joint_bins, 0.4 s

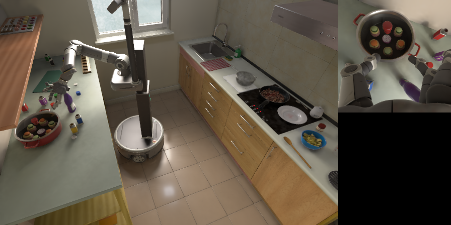R joints 7 69 98 112 -137 97 133, 507 471 200, 57 33 -76, 57 -81 8, 76, tips 0 -51 176, 30 125 157, 0 49 178, -30 124 157. Torso joints 801. Base. Camera -294 1589 1122, -3 -73 -68, -100 4 0

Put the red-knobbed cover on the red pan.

128 129 127 129 127 128 129 130 128 128 128 128 128 128 128 128 128 128 128 128 128 128 128 128
